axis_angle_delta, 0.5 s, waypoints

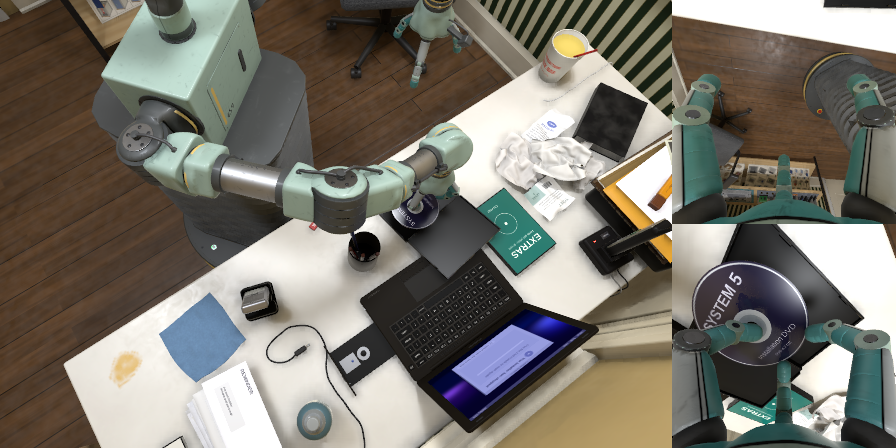R 567 -12 56, 0 -1 -100, 38 93 -1, 52, tips 0 -34 137, 29 17 137, -29 17 137. L 465 247 233, 0 0 -100, 0 -100 0, 142, tips 0 82 147, 71 -41 147, -71 -41 147. Base. Camera 490 -482 1065, -10 31 -95, 95 30 -1

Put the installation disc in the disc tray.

right position: 5.5 -11.5 2.9; rotation: -0.01 -0.05 1.00 18.0; gripper: 3.7; thumb: 0.0 0.4 -0.2; index: -0.5 -0.3 -0.3; middle: 0.5 -0.3 -0.3
left position: 0.0 0.0 0.0
base: 0.0 0.0 0.0
